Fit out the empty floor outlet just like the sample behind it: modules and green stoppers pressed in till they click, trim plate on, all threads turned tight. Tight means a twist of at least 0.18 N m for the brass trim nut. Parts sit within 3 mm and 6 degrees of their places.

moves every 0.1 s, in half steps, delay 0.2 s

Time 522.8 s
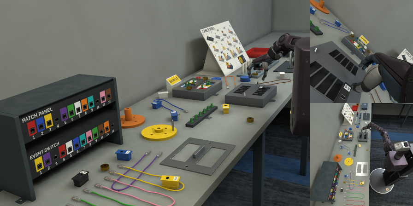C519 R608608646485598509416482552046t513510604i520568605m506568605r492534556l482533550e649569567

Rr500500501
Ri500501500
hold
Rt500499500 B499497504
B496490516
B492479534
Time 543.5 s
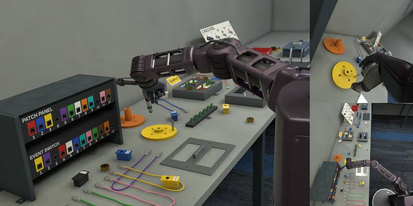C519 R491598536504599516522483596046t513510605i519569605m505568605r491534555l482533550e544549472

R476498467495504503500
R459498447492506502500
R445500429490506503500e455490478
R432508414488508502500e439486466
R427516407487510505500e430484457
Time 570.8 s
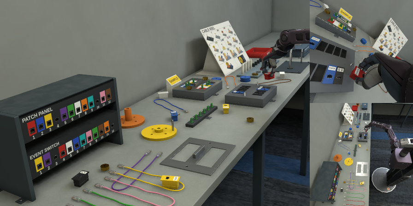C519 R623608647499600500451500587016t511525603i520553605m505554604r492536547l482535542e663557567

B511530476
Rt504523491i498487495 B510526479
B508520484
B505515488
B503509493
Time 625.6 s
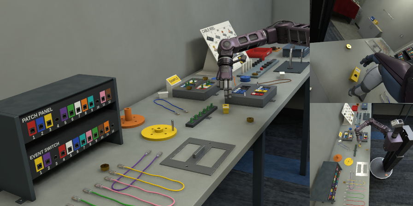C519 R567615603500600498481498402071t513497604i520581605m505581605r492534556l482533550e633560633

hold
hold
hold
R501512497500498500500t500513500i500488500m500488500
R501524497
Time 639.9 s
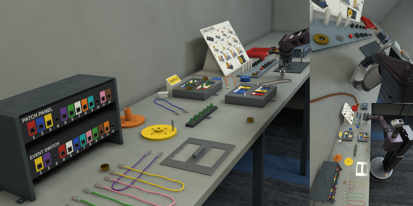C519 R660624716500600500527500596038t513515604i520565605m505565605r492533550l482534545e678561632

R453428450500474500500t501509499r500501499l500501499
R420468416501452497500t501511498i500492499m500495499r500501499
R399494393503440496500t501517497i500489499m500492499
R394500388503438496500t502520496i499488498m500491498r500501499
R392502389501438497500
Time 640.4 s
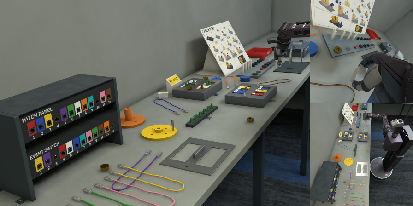C519 R649609705502600501505499600039t513514604i520565605m505565605r492535548l482535543e688559627

R391504387501436497500t502519496i499490498m499492498r500501499
R392504389502436499500t501517497i499491499m499493499
R392502389502436499500
R391504387502438499500t501516497m500494498
R394506388502438499500t501515498i499491499
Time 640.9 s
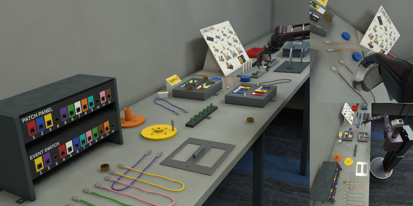C519 R624609679503600506455496589038t513514604i520565605m505565605r492536547l482535543e693557624

R400512394502440499500t501514498i500492499m500494499
R411518407502448499500
R438528433500464500500
R466534461498480501500
R487526484498490501500
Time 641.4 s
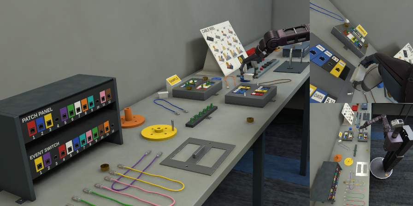C519 R600611656500600510419495558039t513514604i520565605m505565605r492536547l482535543e686558628

Rt501513498m500495498
hold
Ri499493499m500495499
Ri499492499
Rt502515498m500494499
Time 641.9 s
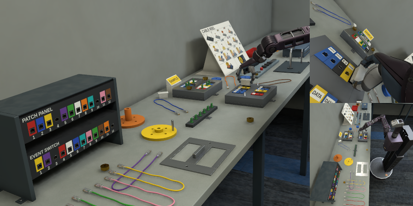C519 R598616653499600509415495553039t513514604i521565605m505565605r492536547l482535543e683558630

Ri499491499
hold
hold
R501502502500504500500
R501504502500508500500t501513498i499492499m499494499
R503506501500508500500
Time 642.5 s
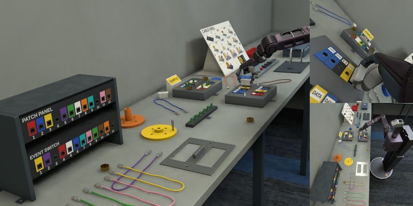C519 R598616653499600509415495553039t513514604i520565605m506565605r492536547l482535543e683558630

R501506497
R499508498
R498510496
R499512498
R499512498
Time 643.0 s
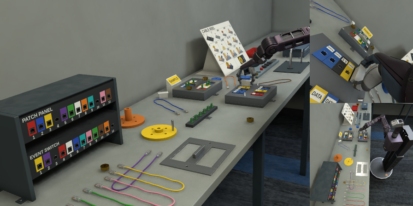C519 R598617653500600509418495556039t513514604i520565605m505565605r492536547l482535543e683559630

R500510500
hold
hold
hold
Rt500507499i500496499m500497499
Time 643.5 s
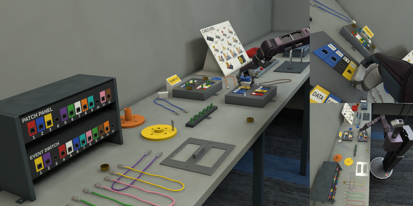C519 R598620653500600509417495556039t513514604i520565605m505565605r492536547l482535543e682559630

Rt500499500i500499500m500499500
Rt500498500i500502500m500502500
Rt500496500i500504500m500504500
Rt500490500i500510500m500510500r500500501l500500501
Rt500489500r500497503l500500503
Rt500489500i500506500r500498505l500499503
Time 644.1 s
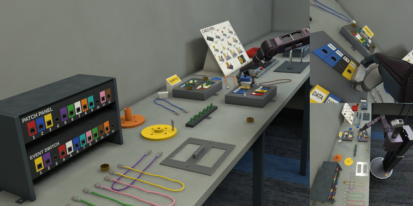C519 R598620653500600509418495556043t513512604i520567605m505567605r492536547l482535543e682559630

Rt500493500r500499503l501498505
Rr500500502l501498503
Rt499500500r500501503
Rt500503500l500500502
R499498498t500504500r500501503
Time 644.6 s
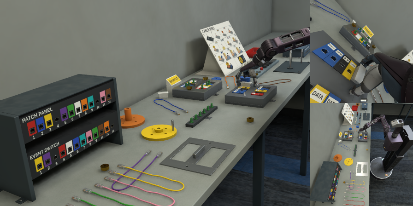C519 R598620653500600509418495556065t513499604i520576605m505576605r492534551l482533548e683559630

R499484498502500504500r500500502
R501462497502500508500t500502500
R490454503502498512500
R473464514502498517500
R463484524503498519500
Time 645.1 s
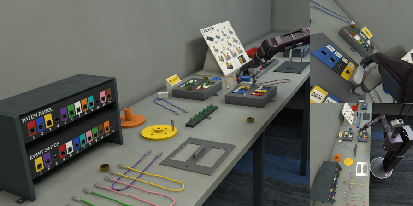C519 R598617653498600509418493556061t513502604i520576605m505576605r492534555l482533550e684558629

R465498523502500517500
R478506514501500511500
R488512504
R497516499
R499518498
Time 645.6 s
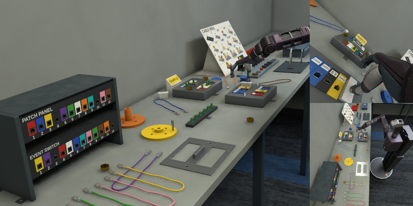C519 R591613658485598511419481555061t513503604i520576605m505576605r492534555l482533550e682559630

R500522500
R500524500
R500526500
R500530500
R499536503t499501501
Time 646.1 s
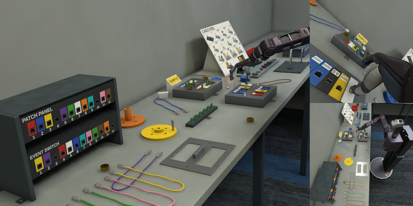C519 R591616658484598511419481555062t513502604i520576605m505576605r492534555l482533550e681559631

R499542503
R497534504
hold
Rt502498500
hold
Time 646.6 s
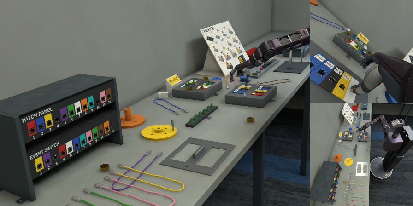C519 R591618657484598510419482555058t510505604i520576605m505576605r492534555l482533550e680560631

R502532508504502503500t504496500
Rt504496501
Rt504496501
R499528507t505491501i500504500m500504500
R499510507503502501500t505488500i500505500m500505500
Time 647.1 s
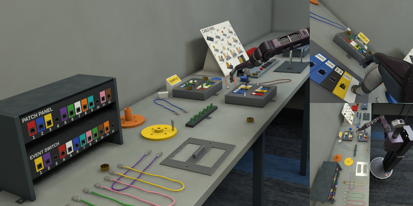C519 R591618657485598510418482555058t511505604i520576605m505576605r492534555l482533550e680560631

R499490507502502499500t505487500
R500468504t505486499
R501444497t503489498
R501436493t498501500
R500444496t497505500
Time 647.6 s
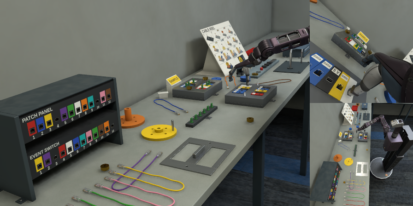C519 R591616658487599509419484556074t515494604i520581605m505581605r492534555l482533550e680559631

R499464498t497506501
hold
R499498498
hold
hold
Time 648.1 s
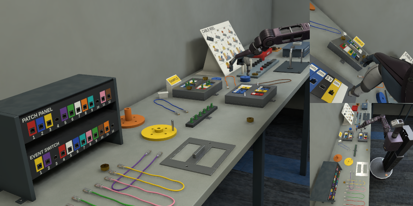C519 R591605658486598510419482556072t513497605i520581605m505581605r492534555l482533550e683558630

B500499503
B498497511
B496493524
B494488537
B493484548
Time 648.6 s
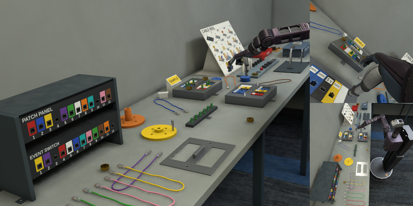C519 R589605657485598510418482554071t513497605i520581605m505581605r492534555l482533550e682558631

B491482558
B490479568
B489477573
B489476576
B489476578
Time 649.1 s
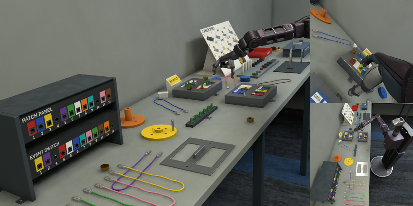C519 R568605648484598507409482536071t513497605i520581605m505581605r492534555l482533550e666558640

B489476578
B489476577
B489477572
B490479566
B492482556
